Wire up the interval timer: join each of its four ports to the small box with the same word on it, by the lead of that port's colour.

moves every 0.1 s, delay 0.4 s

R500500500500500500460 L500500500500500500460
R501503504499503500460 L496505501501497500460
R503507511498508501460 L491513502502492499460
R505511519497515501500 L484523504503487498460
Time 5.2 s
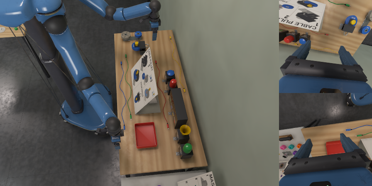C558 R469799352500600500486500599094e425744418 L528756533500600500486500599094e454722550

R507515526496520501500 L479531506504481498460
R509518533495524500460 L473537506505477497467
R511519538493528500460 L468541507506474497500
R511519541493530499469 L465543508507471497500
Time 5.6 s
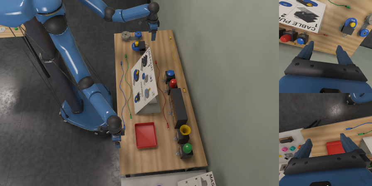C558 R471802356499600497499503600083e424746423 L524761534501600503475497597061e449727550

R511517542492530497500 L465542509507471497500
R510515543491530495500 L465541509507471496500
R510513544491530493500 L464541510507471496500
R509512544492529492500 L464541511507472495500
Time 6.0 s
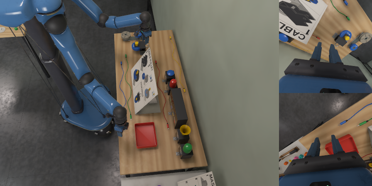C558 R476810372496599489539512591025e421752435 L511779538503599513439491579028e435740551

R508511544492529490500 L464541512507472495500
R508510544492529488500 L463541513507472494500
R507509544493528486500 L464541515508474494500
R506509540494525485500 L467539515508477494500
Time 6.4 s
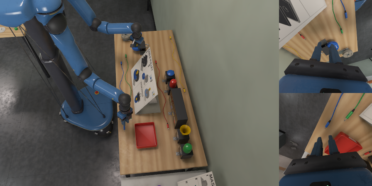C558 R481817394497597475580517558023e415756448 L493800543501597526409490540028e419750553

R506511533496521485500 L472536514506481495500
R505513523498515489500 L479529512504487496500
R504514512499509493500 L488522509503492498500
R502511504500505496500 L495514505501496499500
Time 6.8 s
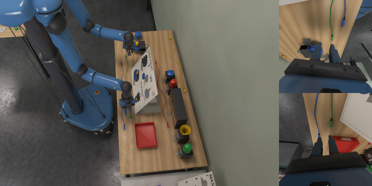C558 R484821412505593464598502521023e406758456 L478818549498593536400497502028e407754556

R501506501 L498505502
hold
hold
hold
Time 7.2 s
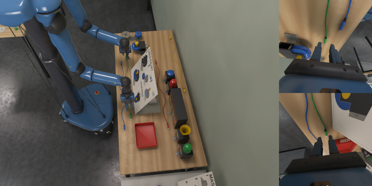C558 R486826417509592461599493509023e403758457 L474826553496592539400500491028e403756558

hold
hold
R500506496500500500497 L500507503500500500497
R501513492 L500514507
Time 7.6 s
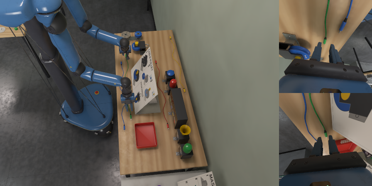C558 R486826417509592462599493508023e404758457 L474826553496592539400500491028e402756558

R502518490499500499500 L500518510
R503520490 L500520511
R503519491 L499520510
R502516493 L499517507
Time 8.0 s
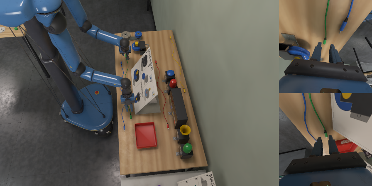C558 R486829416509592462599493508020e405758457 L473829554496592539400500491025e403756558

R501512495 L500512505
R501507497 L500507503500499499500
R500503499 L499504501
L499501501500500500500
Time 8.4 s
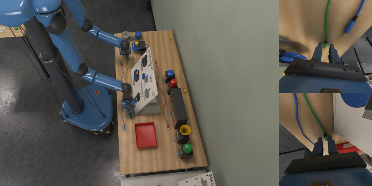C558 R487838412510592461599493508020e409757455 L473838559496592539400500491025e404755559

hold
R500501499500500500480 L499502501501500500475
hold
hold
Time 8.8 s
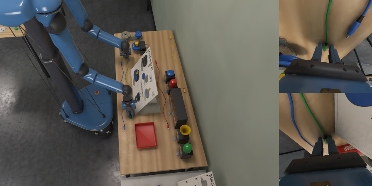C558 R487839411510592461599492508020e410757455 L473840559497592539400500491025e405755559

hold
L501502501500500500500
hold
hold
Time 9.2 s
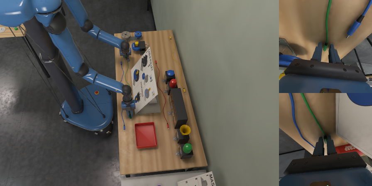C558 R487839411510592461599492508010e410757455 L473840559497592539400500491012e405755558

hold
hold
R497493503500499501500 L497495497
R492484505499498502500 L492488494501501501500
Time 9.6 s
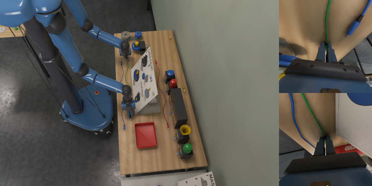C558 R487839411510592461599493508010e410757455 L473840559496592539400500491010e405755559

R484476506497496504500 L482482492502503503500
R478468505494494506500 L470479492504505504500
R479458504492492506500 L464474490505510502500
R485450504491491505500 L465469488505514500500
R495446505491490503500 L471464486504517498500
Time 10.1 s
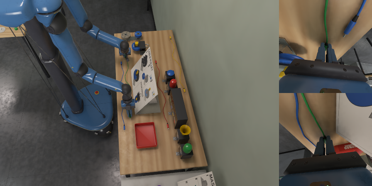C558 R485835412509591460599495511010e404758457 L471836558496592540400499492010e400756559

R504446506491491501500 L479460485503518497500
R511446508492492499500 L485458485502518495500
R514449510493493498500 L488457485501517494500
R513454510495495497500 L491460487501515494500
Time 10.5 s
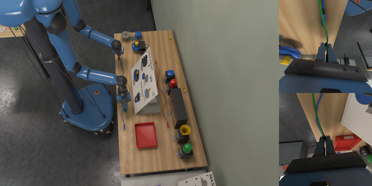C558 R477815414508587451597504523010e394758459 L456824553502589546400498509010e384758565

R511461510496496496500 L492465489500513494500
R509470508497497497500 L494473491500510495500
R506479506498498498500 L496480494500507496500
R504489503 L499489497
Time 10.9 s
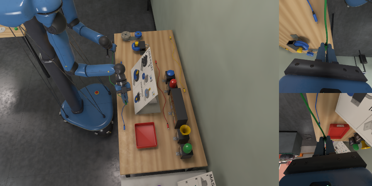C558 R482793418516581443594505534010e394758459 L450805546522587545406506535010e375757572

hold
hold
hold
hold
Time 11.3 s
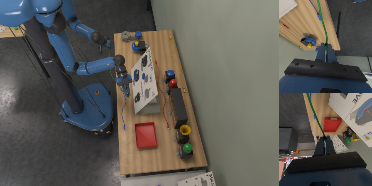C558 R485780422522578441593503538010e396758459 L447794543534585541413512547010e373757576

hold
hold
hold
hold
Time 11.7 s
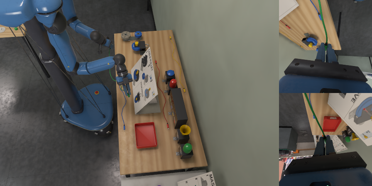C558 R485781421522578441593503538010e396758459 L448794543534585541413512547010e373757576

hold
B502495499
B505488498
B507480497
